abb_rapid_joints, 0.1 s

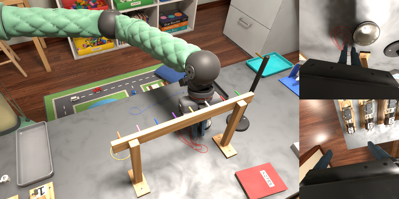R joints 86 11 -60 74 76 -116 58, 885 54 178, 0 0 -100, 0 100 0, 110. L joints 48 78 -34 75 84 -87 -20, 735 866 27, 27 -6 -96, 21 98 0, 12. Torso joints 456. Camera 1036 585 586, -63 26 -73, 40 92 -1
T_ROB_R: MoveAbsJ [85.6,11.4,-60.3,74.0,76.5,-115.8,58.3], vmax, fine, tool0;
T_ROB_R: g_MoveTo 110.0;
T_ROB_L: MoveAbsJ [48.3,77.9,-33.9,75.0,83.6,-86.7,-19.7], vmax, fine, tool0;
T_ROB_L: g_MoveTo 12.0;
Set_torso [455.5];

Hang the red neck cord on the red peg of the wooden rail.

T_ROB_L: MoveAbsJ [47.8,77.6,-34.0,74.6,83.5,-85.9,-20.0], vmax, fine, tool0;
